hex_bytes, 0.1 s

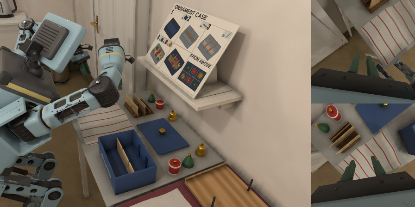R -143 604 1151, 17 99 -2, 7 -4 -100, 47. L -367 656 1381, 38 91 -17, -37 -3 -93, 22. Base. Camera 1587, 3 52 85, 100 -7 0

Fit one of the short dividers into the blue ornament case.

82079D86B8138BB9A5CD9800800800800800800CDC800800800
